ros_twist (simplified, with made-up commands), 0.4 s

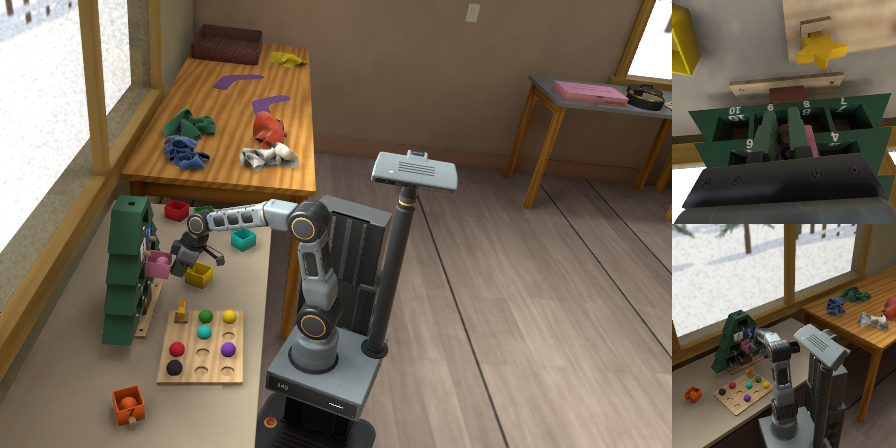R 100 -455 159, 18 -34 -92, 88 48 0, 15. Base. Camera 1379 351 1261, -83 -22 -51, -32 94 13

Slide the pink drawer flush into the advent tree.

twist: {linear: {x: 0.005, y: -0.005, z: 0.006}, angular: {x: 0.04, y: 0.03, z: -0.03}}
gripper: {position: 0.000}
cmd_vel: {linear: {x: 0.000, y: 0.000}, angular: {z: 0.000}}
